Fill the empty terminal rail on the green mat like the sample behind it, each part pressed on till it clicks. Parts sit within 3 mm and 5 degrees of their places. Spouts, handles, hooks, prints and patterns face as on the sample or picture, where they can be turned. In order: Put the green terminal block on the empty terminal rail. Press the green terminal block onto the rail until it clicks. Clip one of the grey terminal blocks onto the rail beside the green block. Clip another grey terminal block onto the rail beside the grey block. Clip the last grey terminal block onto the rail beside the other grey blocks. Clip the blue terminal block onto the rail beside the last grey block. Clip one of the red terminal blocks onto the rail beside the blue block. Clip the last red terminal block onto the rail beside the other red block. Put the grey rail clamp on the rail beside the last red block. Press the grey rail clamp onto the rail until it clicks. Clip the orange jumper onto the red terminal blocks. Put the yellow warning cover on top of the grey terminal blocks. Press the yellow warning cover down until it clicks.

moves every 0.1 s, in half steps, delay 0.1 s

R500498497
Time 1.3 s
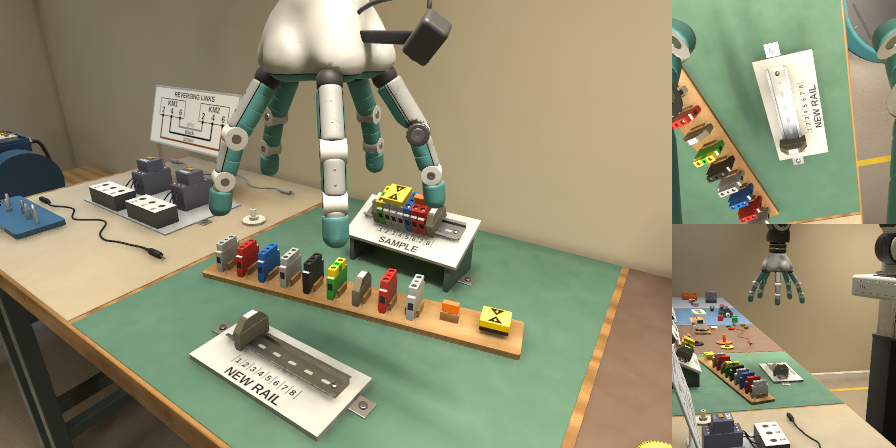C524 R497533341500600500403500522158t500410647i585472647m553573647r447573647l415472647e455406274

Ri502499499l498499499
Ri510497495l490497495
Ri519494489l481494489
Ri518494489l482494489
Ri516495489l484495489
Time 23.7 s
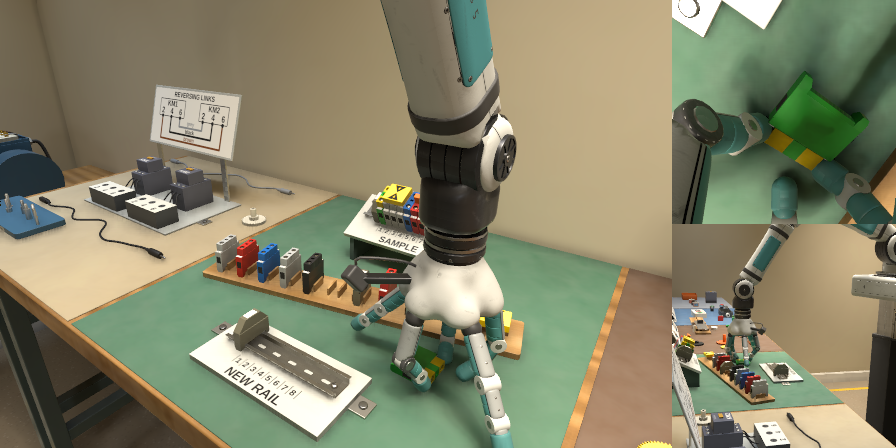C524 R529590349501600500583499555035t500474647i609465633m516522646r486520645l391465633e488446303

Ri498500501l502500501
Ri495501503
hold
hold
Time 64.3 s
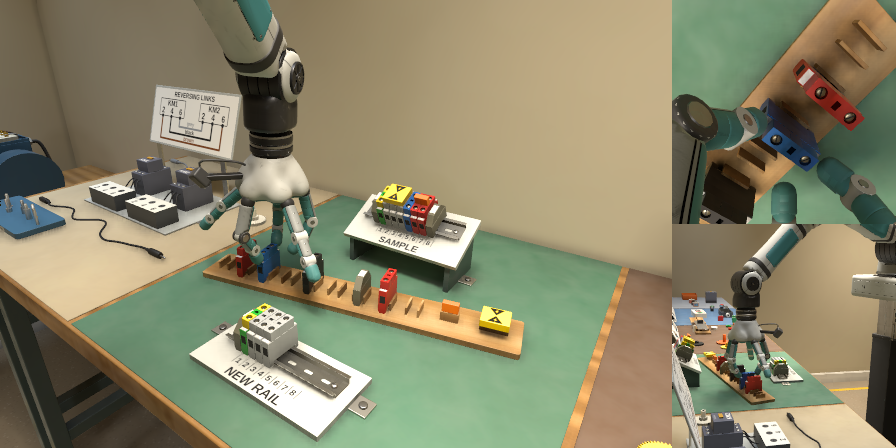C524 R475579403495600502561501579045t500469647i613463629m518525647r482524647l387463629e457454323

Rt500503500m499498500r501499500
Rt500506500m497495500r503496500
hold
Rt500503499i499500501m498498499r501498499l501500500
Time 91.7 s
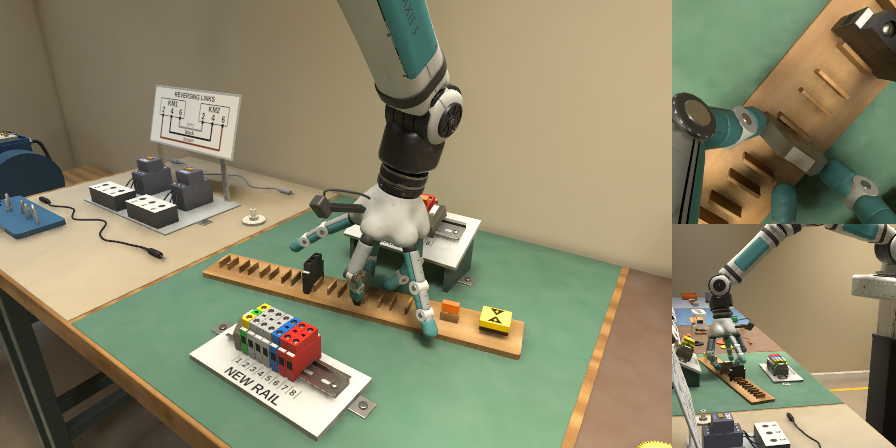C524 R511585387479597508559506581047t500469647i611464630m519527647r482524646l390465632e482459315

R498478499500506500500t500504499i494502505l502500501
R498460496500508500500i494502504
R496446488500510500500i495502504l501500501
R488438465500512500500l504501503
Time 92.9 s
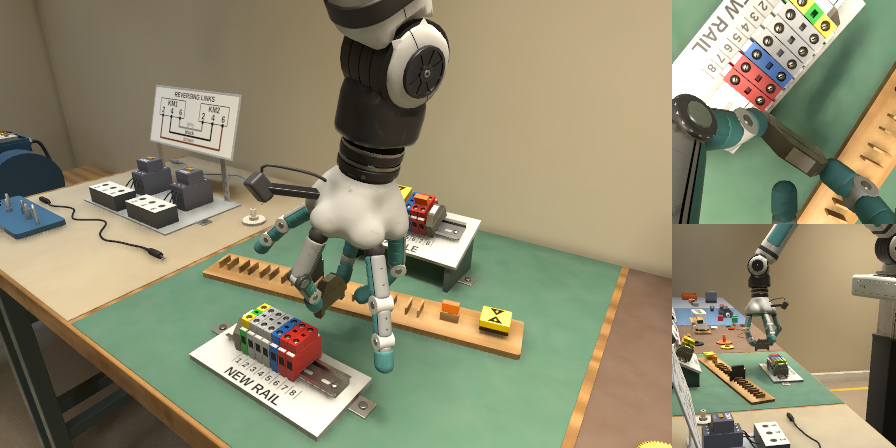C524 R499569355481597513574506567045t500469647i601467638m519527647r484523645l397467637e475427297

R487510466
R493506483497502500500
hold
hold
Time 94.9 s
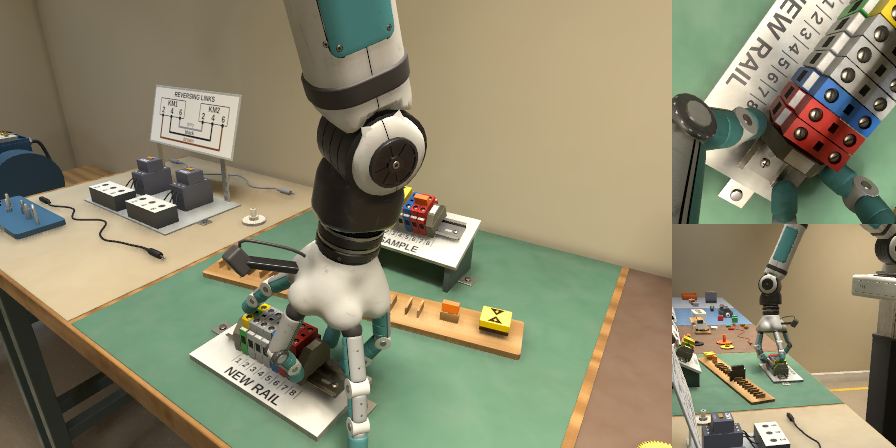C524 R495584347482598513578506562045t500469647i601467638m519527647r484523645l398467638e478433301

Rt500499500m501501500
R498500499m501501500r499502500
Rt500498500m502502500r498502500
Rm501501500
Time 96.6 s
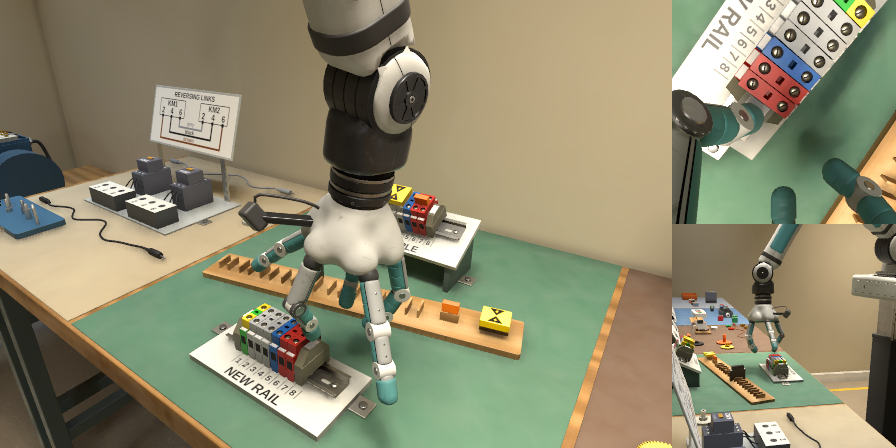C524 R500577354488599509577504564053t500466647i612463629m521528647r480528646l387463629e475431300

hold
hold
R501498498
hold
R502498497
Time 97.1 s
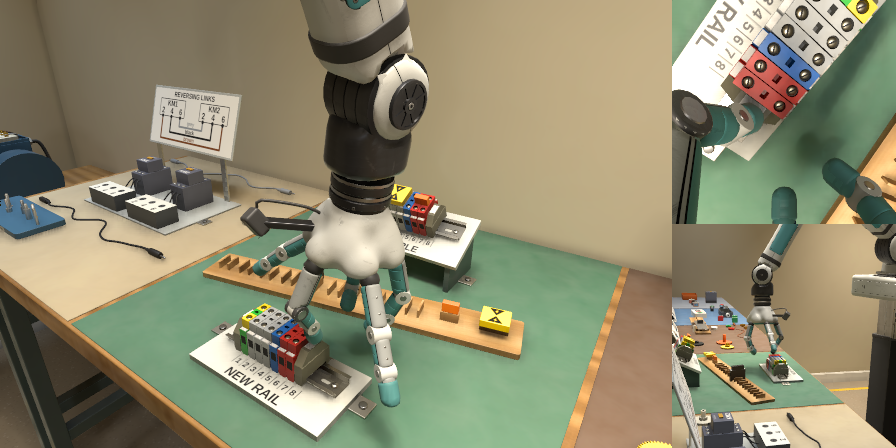C524 R500577354488599509577504564053t500466647i612463629m521528647r480528646l387463629e475431300

hold
hold
hold
R498506499
R498514499
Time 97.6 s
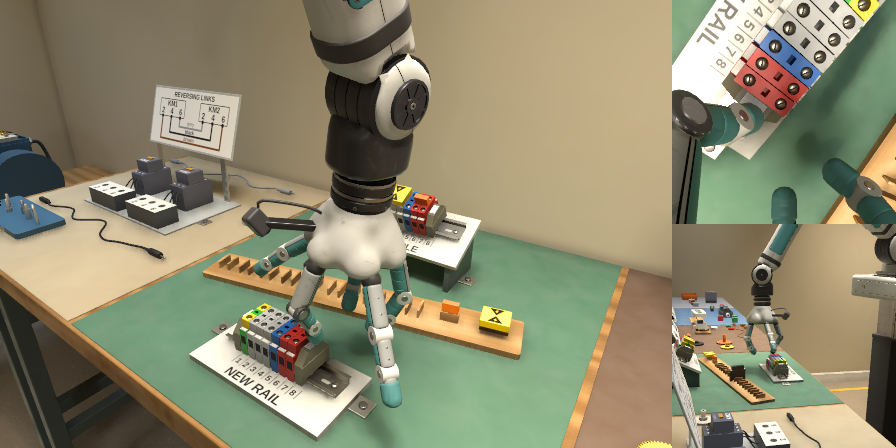C524 R501577354488599509577504564053t500466647i612463629m521528647r480528646l387463629e475431300

R498518499
R498516499t500498500
R497520500
R499524502t500497502
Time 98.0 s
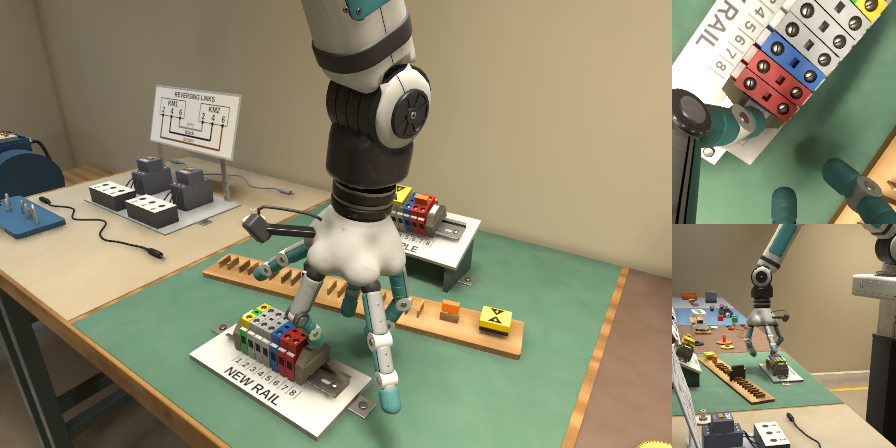C524 R500579354487599508577505564052t500467645i612463629m521528647r480528646l387463629e476433302

R499524502t500497502
R499526502t500497503
hold
R499524502t500496504
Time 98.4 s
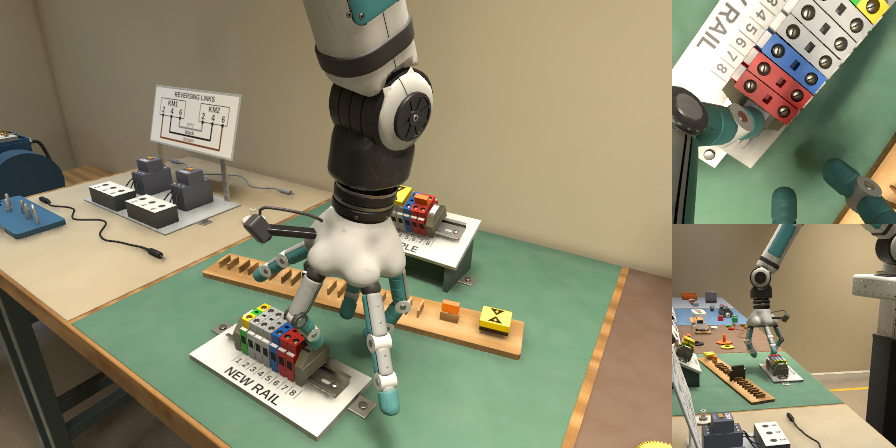C524 R500579353486599507577506564052t500467644i612463629m521528647r480528646l387463629e477433302

R502516501t500495504
R502506501t500495505
R500498500t500495504
R498492499
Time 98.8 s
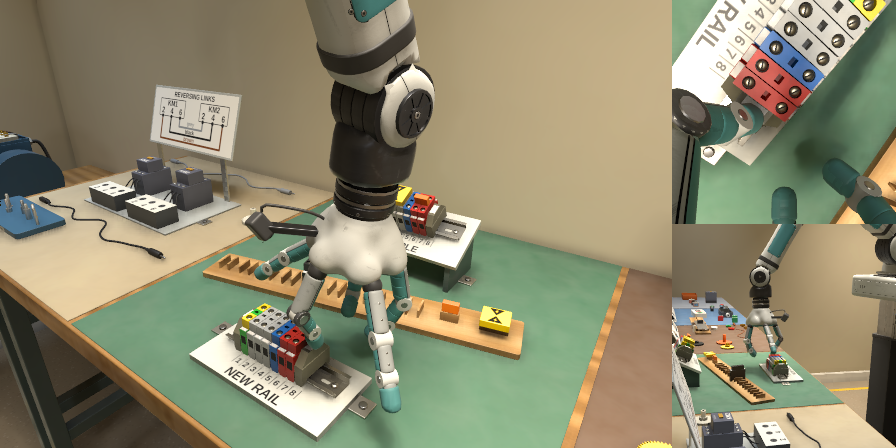C524 R501578354486599508577506564054t500465648i612463629m521528647r480528646l387463629e476432301

R497486498
R498480496
R500482497t500502498
R501488498t500503498
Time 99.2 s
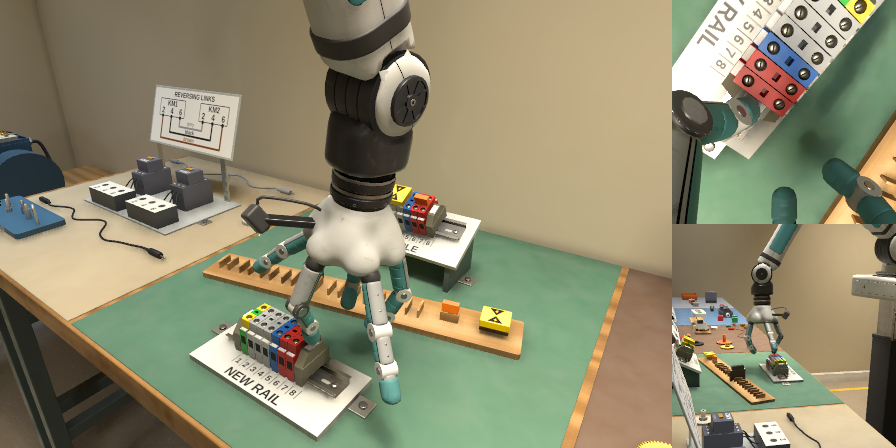C524 R501575354488599509577504564056t500462649i612463629m521528647r480528646l387463629e475430300

hold
R500496497t500501499
R500498497
hold
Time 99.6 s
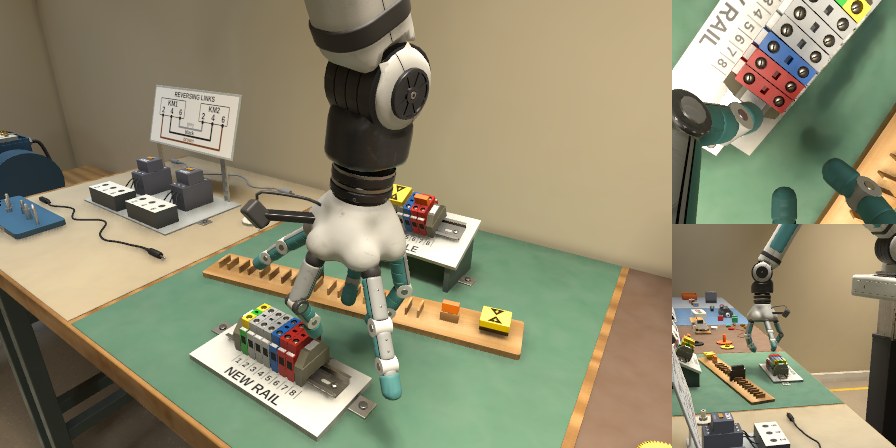C524 R501575354488599509577504564054t500465647i612463629m521528647r480528646l387463629e475429299

R503498500t500502500m499499500r501499500
R511498505498494499500t500506500m497496500r503496500
R525500513500488497500t500509500m495493500r505493500
R546502525499484494500t500510500m493491500r506491500
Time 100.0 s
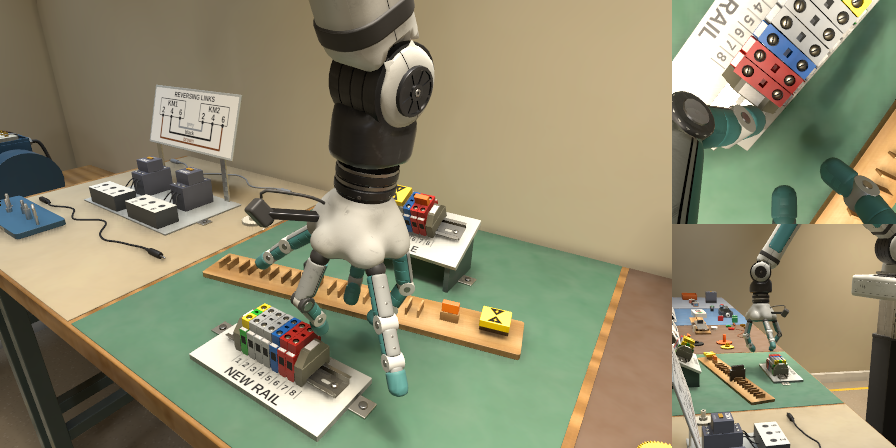C524 R503574355489599508574503567044t500471647i612463629m518525647r482525647l387463629e476431300

R562504534497478493500t500505500m497496500r503496500
R573506542496476492500t500504500m497496500r503496500
R581508545496476492500t500503499i499501501m498497499r502498499l501500501
R583508546497476490500t500501500i501500500m499499500r501499500l500500499
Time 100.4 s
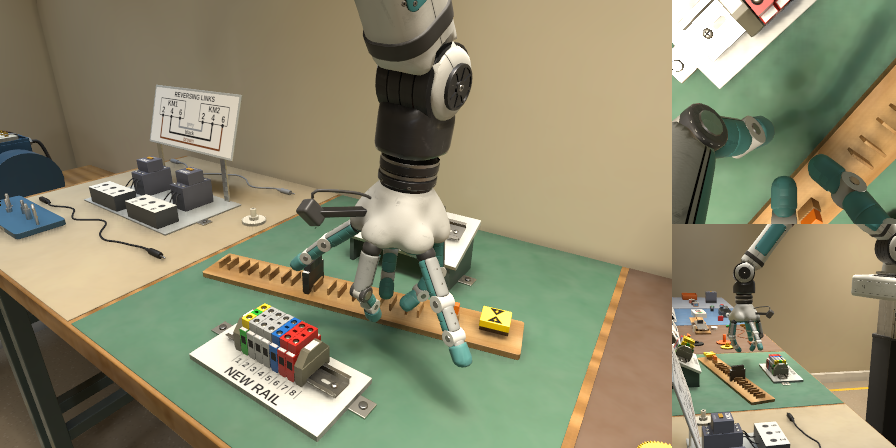C524 R516576363492600504564502577032t500477647i612463629m514520647r486520647l387463629e479437303

R578508542499476492500t500502499m499499499r501499499l500500499
R567508537499476492500t500503499i497501503m498498499r501498499l502501501
R557506530497476490500t500501500i499500500m500499500r500499500l498499498
R541504522499482492500t500502499i499500501m499498499r501498499l498499498
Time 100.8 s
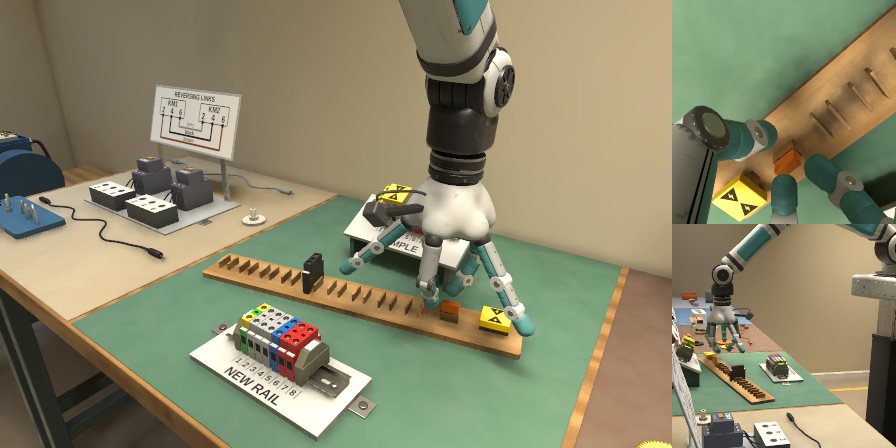C524 R534578372498600500547501588026t500480646i610464632m512517646r487518646l392465634e486452308

R525502513499488494500t500498501i503499497m500500501r500500501
R511500505500492497500l496499496
hold
R498498499
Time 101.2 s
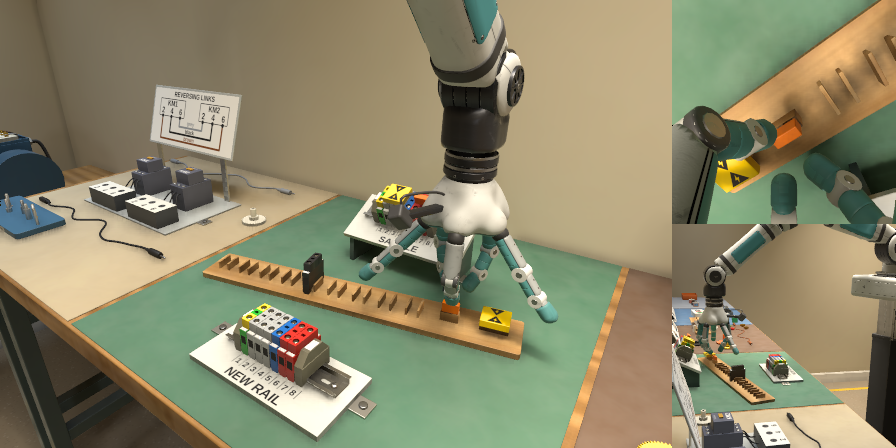C524 R538579374500600500541500591027t500478646i611464631m513517647r487518647l391465633e487456309

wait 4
R497498498
hold
R498498499
hold
hold
R497510498t500501500i502500498m499499500
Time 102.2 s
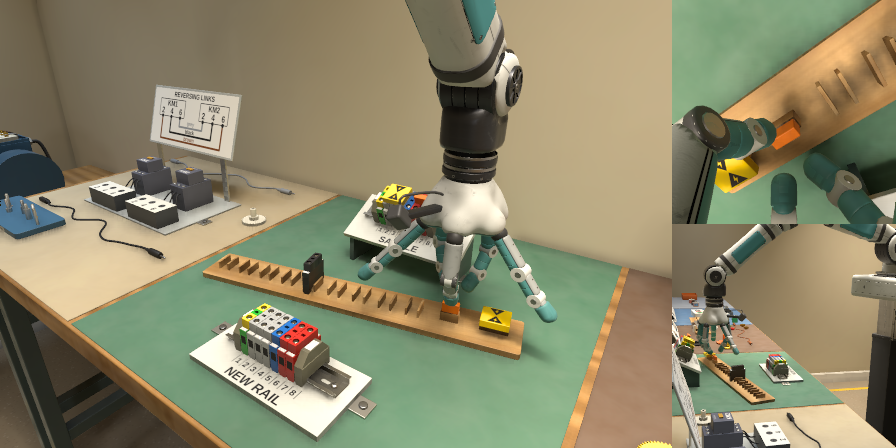C524 R537579375500600500541500591028t500478647i611464631m513517647r487518647l391465633e487456309

R496522499t500504498i501500499m498497498r502497498l497499497
R496524499t500501500i502500498m499498500r501499500l496499496
R498518499t500501500m499499500r501499500
Rt500503499i500500499m498498499r502498499l499499499
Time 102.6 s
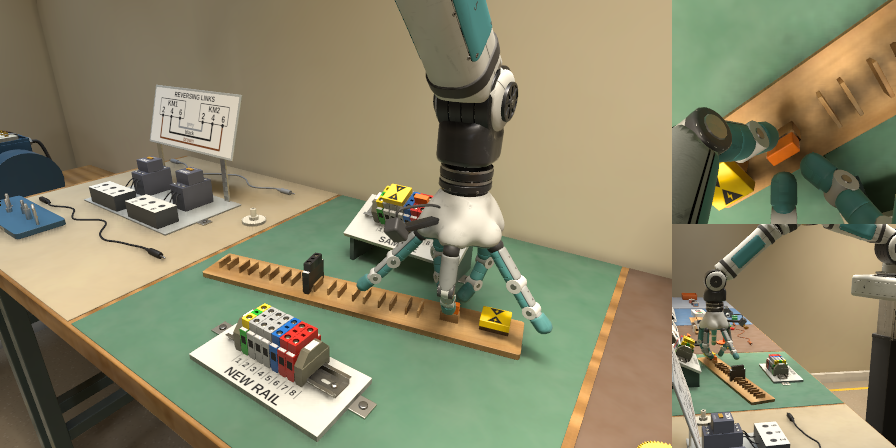C524 R537584375500600500541500591024t500480646i610464632m511516647r488517646l391465633e487459310

Rt500500501i503499497m499500500r500499500l496499496
R498498499t500501500i503499497m499499500r501499500l497499497
Rt500502499i501499499m498497499r501498499l499500499
Rt500502500i504499496m499498500r501499500l497499497
Rt500503501m498497501r502497501
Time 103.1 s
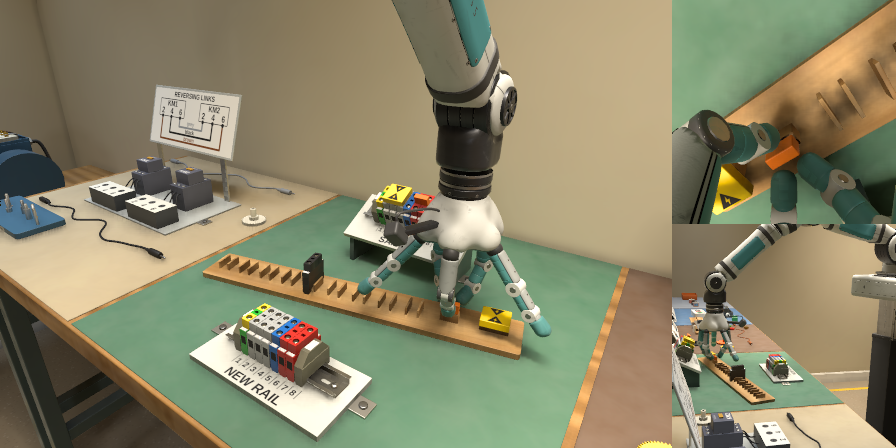C524 R537584375500600500541500591019t500482646i609465633m509514646r489515646l391465633e487459311

Rt500503501m498497501
Rt500504500m497496500r503497500
Rt500505500m497495500r503495500
Rt500505500m497495500r503496500
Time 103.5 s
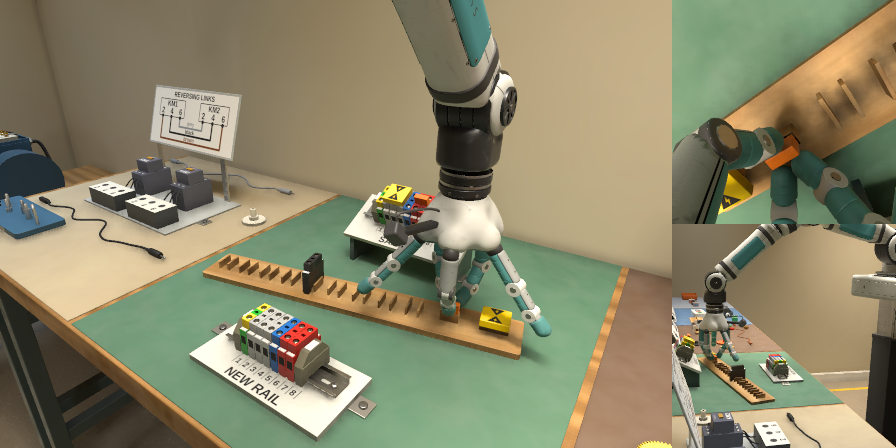C524 R537584375500600500541500591010t500487647i609465632m507510647r492511647l391465632e487459311

Rt500500499m500499500r503496500
Rt500502498m498497498r502498498
Rt500506497i501499499m496495497r503496497l499499499
Ri499500501m496496497l501500501
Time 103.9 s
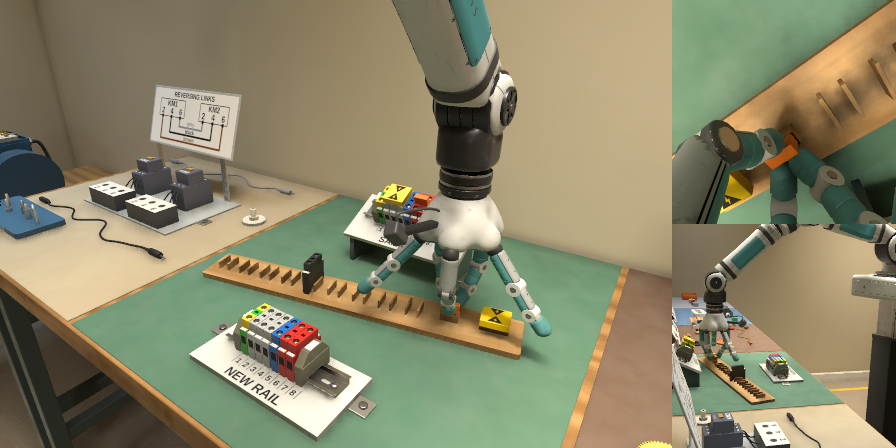C524 R537584375500600500541500591008t500487647i609465632m507509647r493510647l391465632e487459311

R500496497i497500502l503501502
R500490497500502500500i497501503l504501503
R498480499500504500500i497501502
R495466497501506498500i496501503l505502504
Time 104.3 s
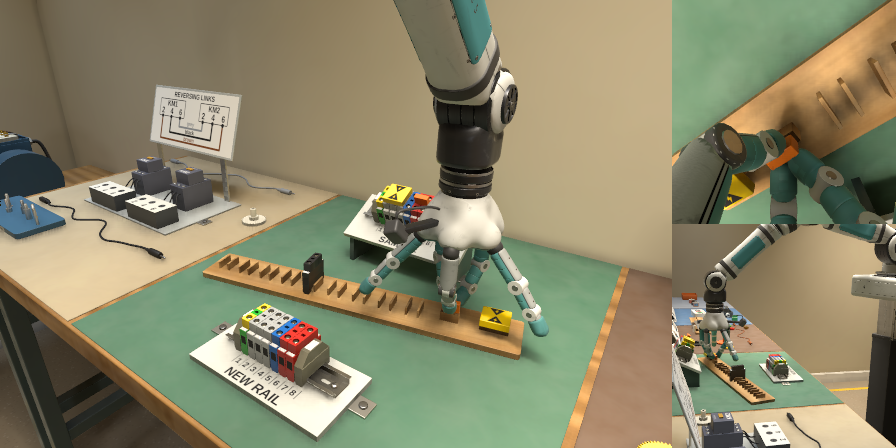C524 R537582375500600500542500591007t500488647i606466635m506509647r493510647l394465635e487458310

R489452495501506498500
R473440486500506500500i496502503l504502503
R457434477499506502500
R439434469500508500500
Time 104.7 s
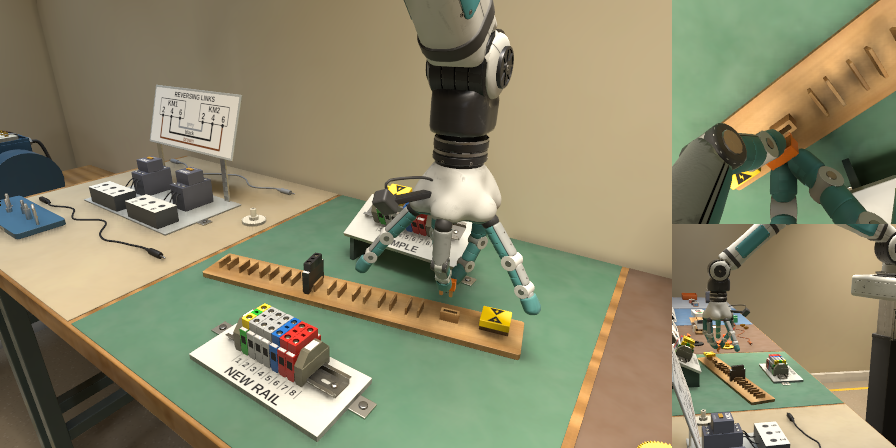C524 R533572373501600500546500589007t500488647i602467638m506509647r493510647l399467639e485450308

R423442463500508500500i498500501l502500501
R412452458499506502500
R409464456499506502500i498500501l502500501
R407476455500508500500i498501501l502501501
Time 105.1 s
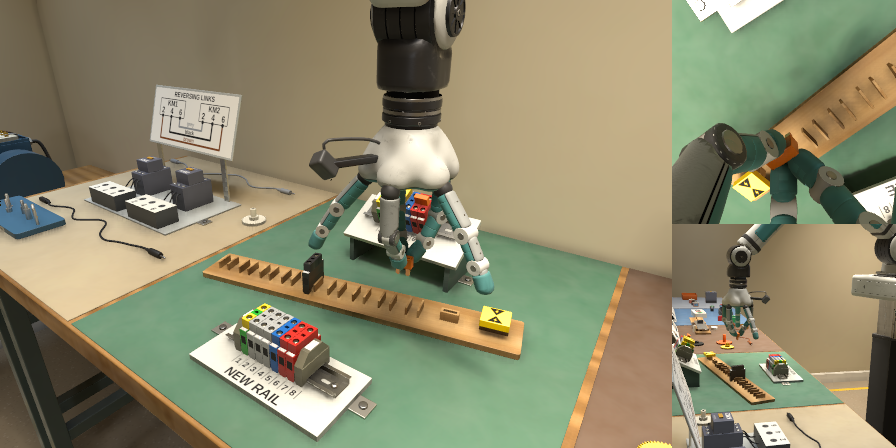C524 R514560364501600500551500586007t500488647i599468640m506509647r493510647l401468640e472429300

R407490452500508500500
R408506453499506502500
R415524457499506502500
R437540468499508502500
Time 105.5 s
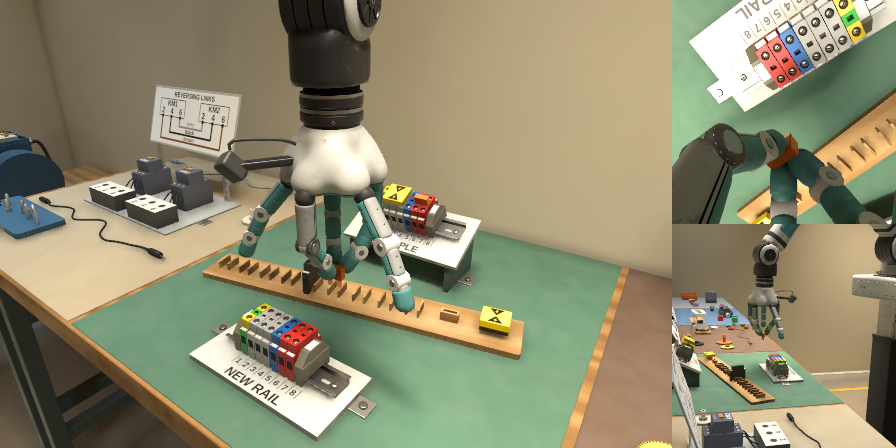C524 R494561354501600500556499583007t500488647i598468641m506509647r493510647l403469641e463421296

R462548481499508502500
R482544490
R495532494500504500500
R500514497
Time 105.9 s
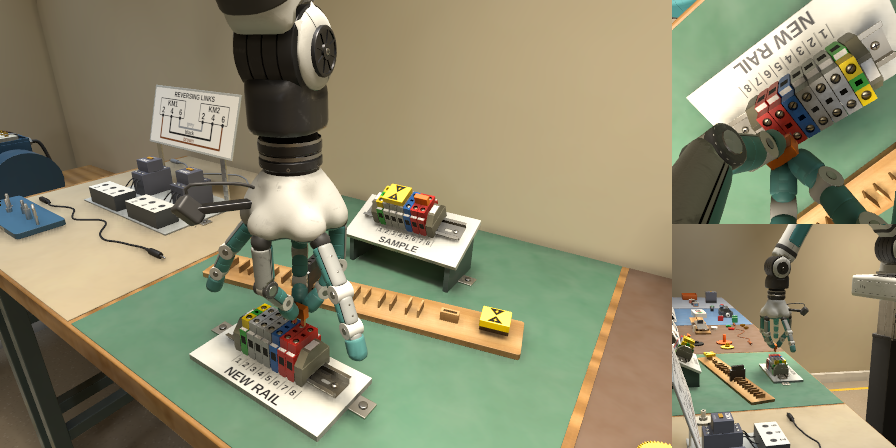C524 R489571352501600499560500580007t500488647i598468641m506509647r493510647l403469641e463424300

hold
R501498498
hold
hold
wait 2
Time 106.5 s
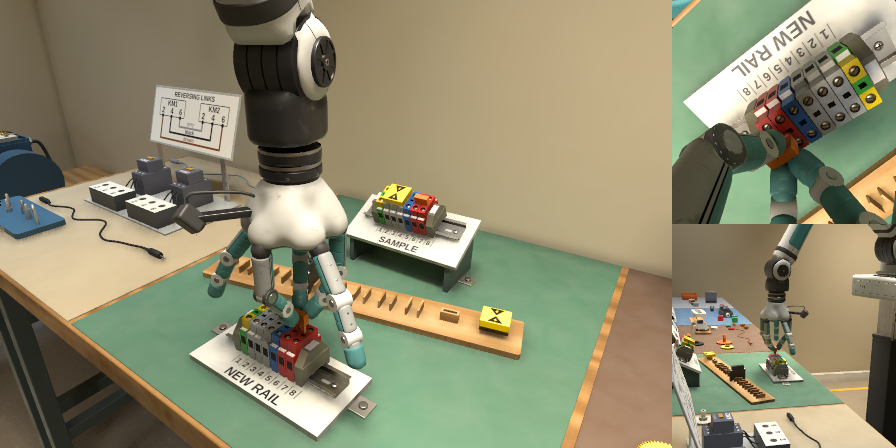C524 R489571352501600499560500580007t500488647i598468641m506509647r493510647l403469641e464424300

R501498498
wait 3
R500500497500504500500
R500502497498506499500
R498502499
R500504500500502500500
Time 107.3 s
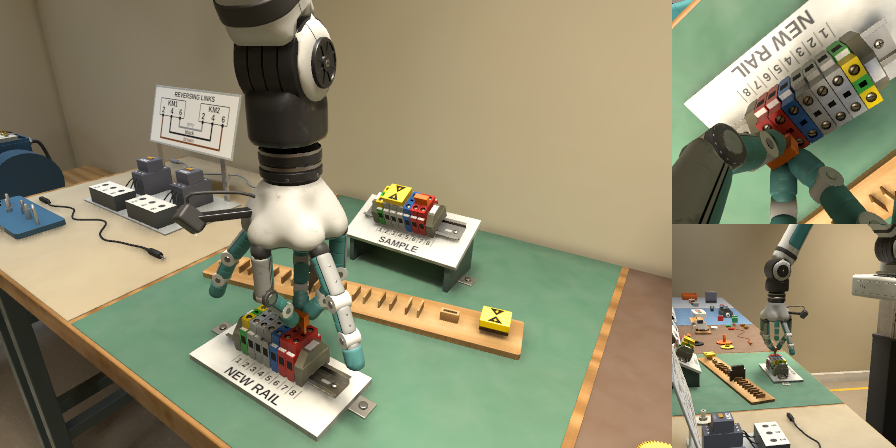C524 R489572352501600499562500579007t500488647i598468641m506509647r493510647l403469641e464425301

R501506498
R501508498
R500504497
hold
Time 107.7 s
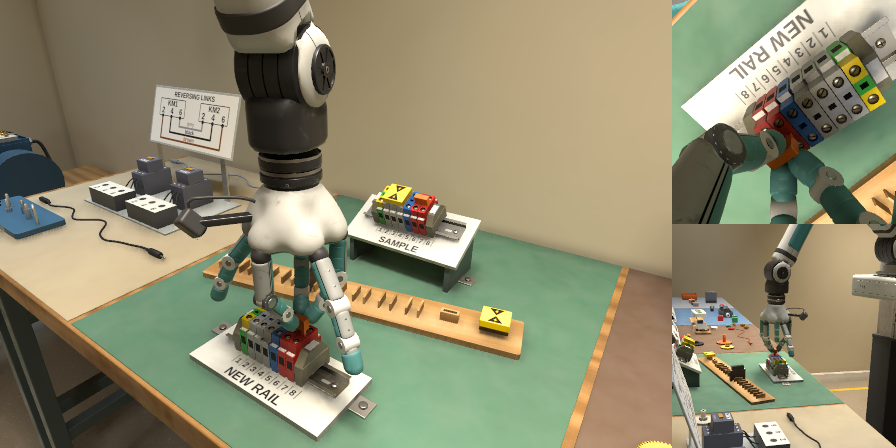C524 R489573352501600499562500578007t500488647i598468641m506509647r493510647l403469641e464426302

hold
hold
R501502498t500514492i502499499m491490493r507489493l498499499
R501506498t499525481i501499499m485481483r514481483
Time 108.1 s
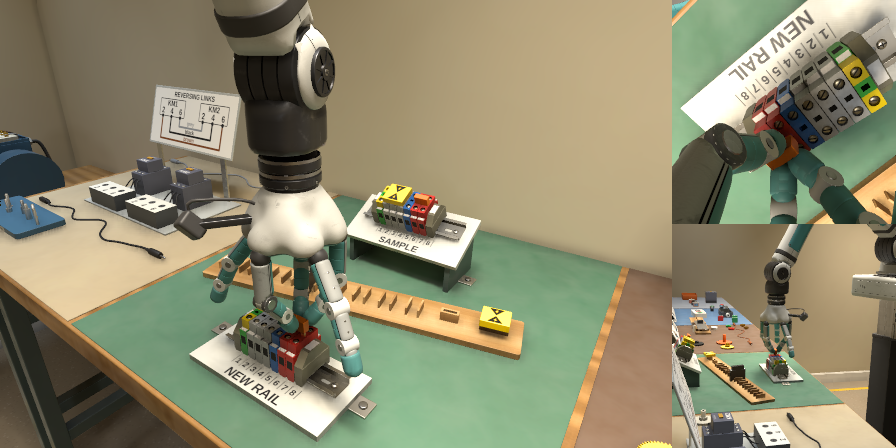C524 R489573352501600499562500578007t500488647i598468641m506509647r493510647l403469641e464426302

R501510498t499535469i498501501m479472472r520473472l502500501
R500512497i495502503l505501503
R501514498t499533471i494502503l505502503
R501516498t499533471i494502503r519474474l505502503
